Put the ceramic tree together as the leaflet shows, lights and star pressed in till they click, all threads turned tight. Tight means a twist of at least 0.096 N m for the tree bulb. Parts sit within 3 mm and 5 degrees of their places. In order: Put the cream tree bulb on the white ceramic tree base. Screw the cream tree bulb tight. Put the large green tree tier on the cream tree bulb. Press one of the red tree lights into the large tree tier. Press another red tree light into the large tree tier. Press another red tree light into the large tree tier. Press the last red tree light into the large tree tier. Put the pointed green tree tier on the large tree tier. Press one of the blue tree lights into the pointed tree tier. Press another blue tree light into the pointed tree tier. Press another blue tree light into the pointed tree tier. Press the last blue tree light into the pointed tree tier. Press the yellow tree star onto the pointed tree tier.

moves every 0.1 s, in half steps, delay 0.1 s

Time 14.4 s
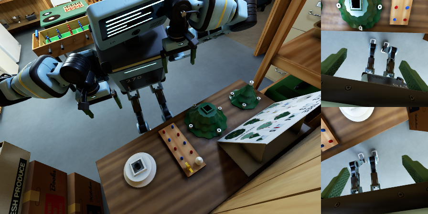C552 R431617337500600499405500468110e354579340 L508602376500600500405500469110e574571409

hold
B500499501
B501496502
B502491504
B504486506
B505482507
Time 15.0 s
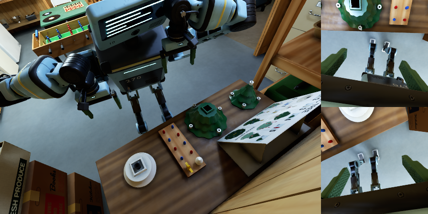C552 R430617336500600499405500468110e354579339 L507602376500600500405500468110e573571409

B506479509
B507476511
B507473513
B508470514
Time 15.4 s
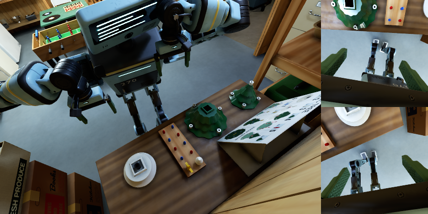C552 R425617330500600499406500465110e349579331 L501602372500600500406500465110e566571407

B509467514
B509465515
B510464516
B510464516
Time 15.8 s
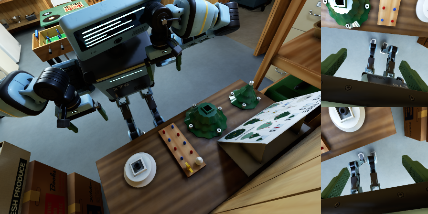C552 R418617321500600499408500461110e341579318 L492602366500600500408500461110e555571404

B510463516
B510464516
B510464516
B510465516
